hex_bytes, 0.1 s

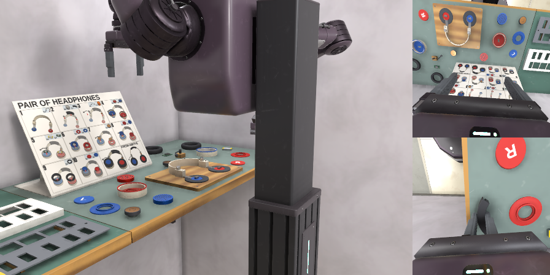R 224 355 1459, 0 100 0, -88 0 47, 17. L -246 34 1209, 0 100 0, -56 0 -83, 110. Base. Camera 375, 0 20 98, 100 1 0

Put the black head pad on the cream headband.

83D82B7B5800800800FFF800800800800800800000800800800
